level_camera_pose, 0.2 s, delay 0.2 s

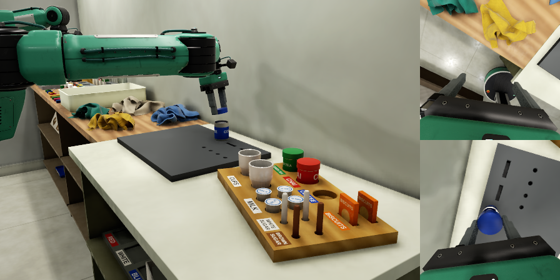R 27 255 1252, 17 98 -10, -54 1 -84, 55. L -565 137 1443, 0 100 0, 79 0 -62, 110. Base. Camera 378, -1 28 96, 100 2 0
R507564563517598490446501416055 L359534611500600500579500438110 B500500500

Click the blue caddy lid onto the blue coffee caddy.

R507570563517598490446501416045
